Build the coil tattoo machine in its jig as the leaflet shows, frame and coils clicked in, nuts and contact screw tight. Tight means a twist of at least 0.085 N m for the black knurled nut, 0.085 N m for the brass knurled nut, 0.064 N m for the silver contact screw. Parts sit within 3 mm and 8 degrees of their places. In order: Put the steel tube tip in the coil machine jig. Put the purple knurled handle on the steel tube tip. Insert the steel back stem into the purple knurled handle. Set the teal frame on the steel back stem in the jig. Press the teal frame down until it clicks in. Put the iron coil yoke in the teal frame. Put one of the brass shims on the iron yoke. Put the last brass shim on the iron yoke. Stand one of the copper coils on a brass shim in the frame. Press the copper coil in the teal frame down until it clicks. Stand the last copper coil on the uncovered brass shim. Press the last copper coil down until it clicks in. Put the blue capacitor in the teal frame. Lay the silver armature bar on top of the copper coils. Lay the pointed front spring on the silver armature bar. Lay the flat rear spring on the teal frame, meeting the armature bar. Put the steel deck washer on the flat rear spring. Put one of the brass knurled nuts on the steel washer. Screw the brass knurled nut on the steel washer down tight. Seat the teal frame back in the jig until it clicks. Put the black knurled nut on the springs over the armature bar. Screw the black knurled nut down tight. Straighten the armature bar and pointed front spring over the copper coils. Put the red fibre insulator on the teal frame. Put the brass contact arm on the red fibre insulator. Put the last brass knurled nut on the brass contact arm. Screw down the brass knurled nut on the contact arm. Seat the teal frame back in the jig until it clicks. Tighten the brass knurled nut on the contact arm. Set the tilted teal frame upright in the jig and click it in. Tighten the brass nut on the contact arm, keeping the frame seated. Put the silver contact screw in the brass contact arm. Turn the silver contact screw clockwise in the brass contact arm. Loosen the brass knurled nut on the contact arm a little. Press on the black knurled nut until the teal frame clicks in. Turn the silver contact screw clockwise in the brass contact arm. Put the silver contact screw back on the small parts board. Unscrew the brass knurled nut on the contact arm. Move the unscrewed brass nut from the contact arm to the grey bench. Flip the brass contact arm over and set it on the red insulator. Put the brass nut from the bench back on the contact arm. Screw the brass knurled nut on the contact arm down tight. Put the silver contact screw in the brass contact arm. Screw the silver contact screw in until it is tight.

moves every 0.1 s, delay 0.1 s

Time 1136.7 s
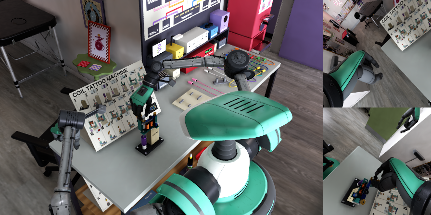C541 R477710484499600496434496425010t515529624i516563626m507545572r490541565l479540557e574658507 L421687422500600499562499421010t515471624i515436626m507456574r490460566l479461559e442675327

Rt487506500i511495500
Rt492507500i508493500
Rt499508499i502493499
Rt505509499i497492498
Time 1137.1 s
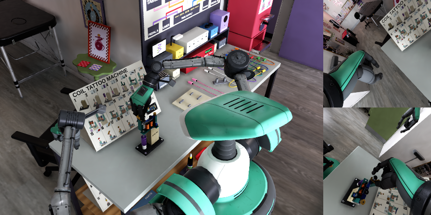C541 R477710484499600496434496425002t502534625i529558626m507545572r490541565l479540557e574658507 L421687423500600499562499421010t515471624i515436626m507456574r490460566l479461559e442675327

Rt507510499i494491498
Rt507505499i496495499
hold
Rt507504499i497495498
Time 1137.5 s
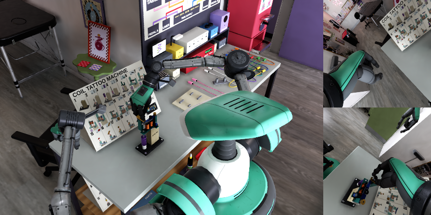C541 R477710484499600496434496425000t506538624i525555626m507545572r490541565l479540557e574658507 L421687422500600499562499421010t515471624i515436626m507456574r490460566l479461559e442675327

Rt508505498i496495497
Rt508505498i495495497
Rt509506498i495495498
Rt508507498i496494498
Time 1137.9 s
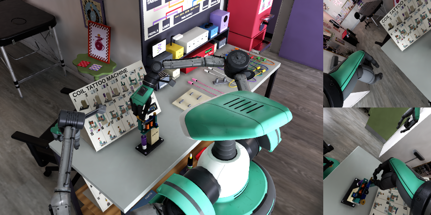C541 R477710484499600496434496425001t510535624i521558626m507545572r490541565l479540557e574658507 L421687422500600499562499421010t515471624i515436626m507456574r490460566l479461559e442675327

Rt507508497i497493497
Ri498492497
Rt502498500i498502500
Rt501495500i499505500
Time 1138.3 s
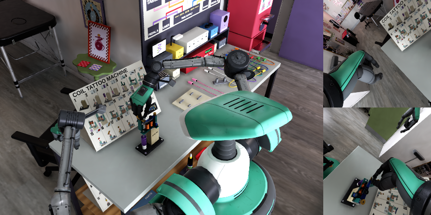C541 R477710484499600496434496425003t515534624i516559625m507545572r490541565l479540557e574658507 L421687423500600499562499421010t515471624i515436626m507456574r490460566l479461559e442675327

Rt500495500i500505500
Rt496497500i503503500
Rt491501500i508500500
Rt488505500i512496500
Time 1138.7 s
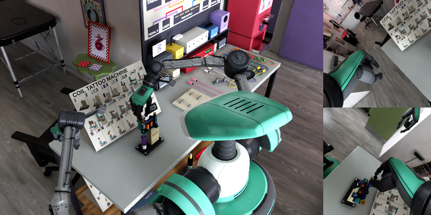C541 R477710484499600496434496425010t513529624i517563626m507545572r490541565l479540557e574658507 L421687422500600499562499421010t515471624i515436626m507456574r490460566l479461559e442675327

Rt489507500i510494500
Rt495507500i504493500
Rt503508499i498492499
Rt507509499i495491498
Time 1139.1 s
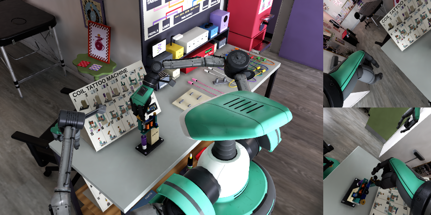C541 R478710484499600496434496425000t503536624i527555626m507545572r490541565l479540557e574658507 L421687423500600499562499421010t515471624i515436626m507456574r490460566l479461559e442675327

Rt508507499
Ri497495498
Rt507504499i497496498
Rt507504499i496496498
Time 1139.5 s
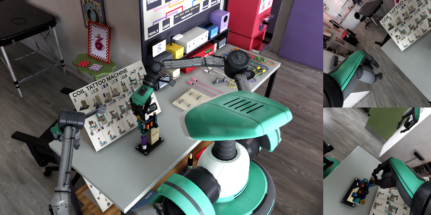C541 R477710484499600496434496425000t506537624i525555626m507545572r490541565l479540557e574658507 L421687422500600499562499421010t515471624i515436626m507456574r490460566l479461559e442675327

Rt508505498i495495498
Rt508505498i495495498
Rt508506497i495494497
Rt508507497
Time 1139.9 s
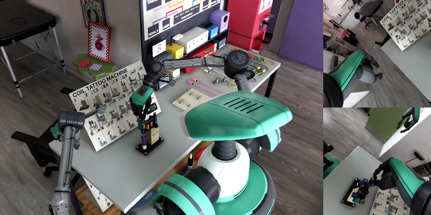C541 R477710484499600496434496425002t511534624i520558626m507545572r490541565l479540557e574658507 L421687422500600499562499421010t515471624i515436626m507456574r490460566l479461559e442675327

hold
Rt502500500i498501500
Rt501497500i499504500
Rt501495500i499506500
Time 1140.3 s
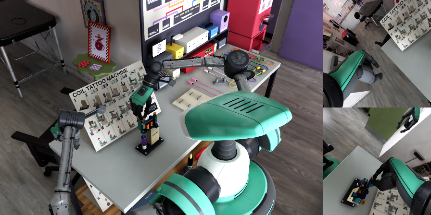C541 R477710484499600496434496425005t515532624i516560626m507545572r490541565l479540557e574658507 L421687423500600499562499421010t515471624i515436626m507456574r490460566l479461559e442675327

Rt499496500i502504500
Rt493499500i506502500
Rt488503500i510497500
Rt488506500i511494500
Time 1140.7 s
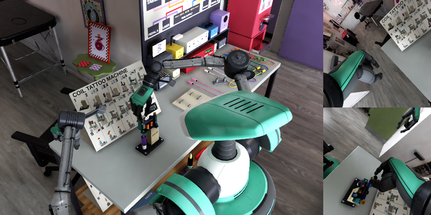C541 R477710484499600496434496425010t511529624i520564625m507545572r490541565l479540557e574658507 L421687422500600499562499421010t515471624i515436626m507456574r490460566l479461559e442675327

Rt493507500i507493500
Rt500508499i501493499
Rt506509499i496491498
Rt508510499i495491498
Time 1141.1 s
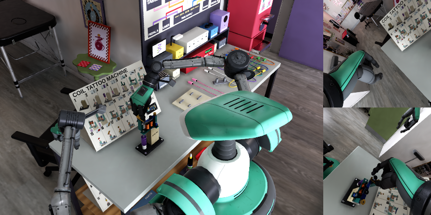C541 R477710484499600496434496425000t503536624i528555625m507545572r490541565l479540557e574658507 L421687423500600499562499421010t515471624i515436626m507456574r490460566l479461559e442675327

Rt507505500i496495499
hold
Rt507504499i496496498
Rt508504498i496496497
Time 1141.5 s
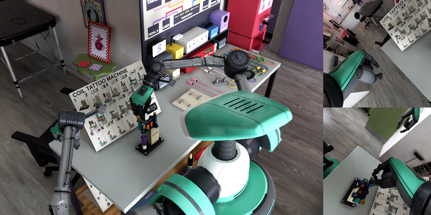C541 R477710484499600496434496425000t506537624i525555626m507545572r490541565l479540557e574658507 L421687422500600499562499421010t515471624i515436626m507456574r490460566l479461559e442675327

Rt509505498i495495497
Rt509505497i496495497
Ri496494498
Rt507507497i497493498
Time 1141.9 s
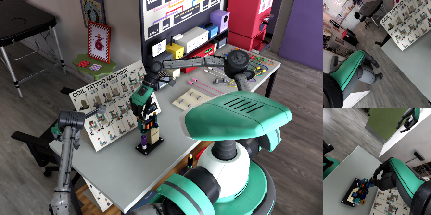C541 R477710484499600496434496425002t512534624i519558625m507545572r490541565l479540557e574658507 L421687423500600499562499421010t515471624i515436626m507456574r490460566l479461559e442675327

hold
Rt502498500i498502500
Rt501495500i499505500
Rt500495500i500506500
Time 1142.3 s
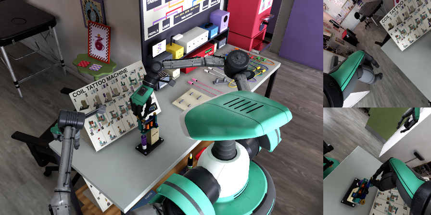C541 R477710484499600496434496425005t515533624i516560626m507545572r490541565l479540557e574658507 L421687423500600499562499421010t515471624i515436626m507456574r490460566l479461559e442675327

Rt495497500i504503500
Rt490501500i509499500
Rt488505500i512495500
Rt491507500i509493500
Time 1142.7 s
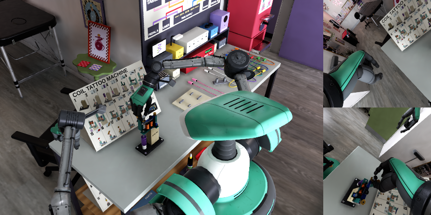C541 R477710484499600496434496425009t508530624i522563626m507545572r490541565l479540557e574658507 L421687422500600499562499421010t515471624i515436626m507456574r490460566l479461559e442675327

Rt497508500i503493499
Rt503508500i497492499
Rt507509499i495491498
Rt508506500i496495499
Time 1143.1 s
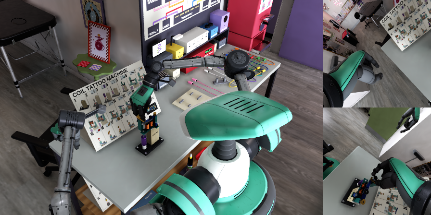C541 R478710484499600496434496425000t504538624i526554625m507545572r490541565l479540557e574658507 L421687423500600499562499421010t515471624i515436626m507456574r490460566l479461559e442675327

Rt507504499
Rt507504499i496496498
Rt507505498
Rt508505498i496495497
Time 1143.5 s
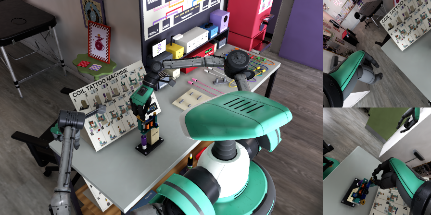C541 R477710484499600496434496425000t507537624i524556626m507545572r490541565l479540557e574658507 L421687422500600499562499421010t515471624i515436626m507456574r490460566l479461559e442675327

Rt508505498i496495497
Rt508506498i495494497
Rt507507498
Rt506508497i498493498
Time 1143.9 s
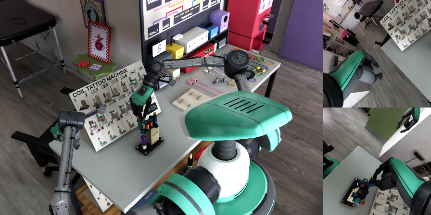C541 R477710484499600496434496425002t513534624i518558625m507545572r490541565l479540557e574658507 L421687423500600499562499421010t515471624i515436626m507456574r490460566l479461559e442675327

Rt503499499i499502500
Rt502496499i499505500
Rt501495500i499505500
Rt497496500i502504500
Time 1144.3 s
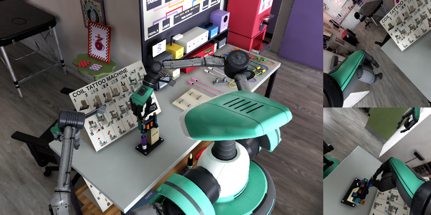C541 R477710484499600496434496425007t516531623i516561625m507545572r490541565l479540557e574658507 L421687423500600499562499421010t515471624i515436626m507456574r490460566l479461559e442675327

Rt491500500i507501500
Rt487504500i511497500
Rt489507500i511494500
Rt495507500i506493500
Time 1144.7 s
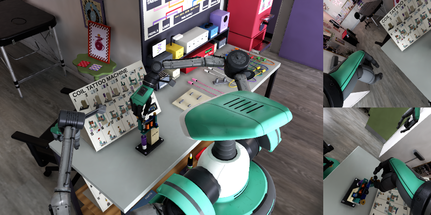C541 R477710484499600496434496425007t505531624i525562626m507545572r490541565l479540557e574658507 L421687422500600499562499421010t515471624i515436626m507456574r490460566l479461559e442675327

Rt502508500i500492499
Rt506509499i495491498
Rt507509499i494492498
Rt507504500i496495499
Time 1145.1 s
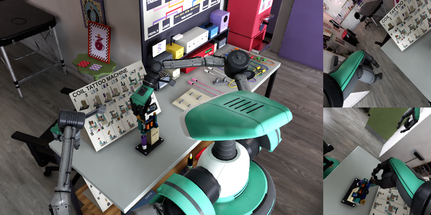C541 R478710484499600496434496425000t504538624i526554625m507545572r490541565l479540557e574658507 L421687423500600499562499421010t515471624i515436626m507456574r490460566l479461559e442675327

Rt507504499i497496498
Rt508504499i497496498
Rt508505498i496495497
Rt508505498i495495498
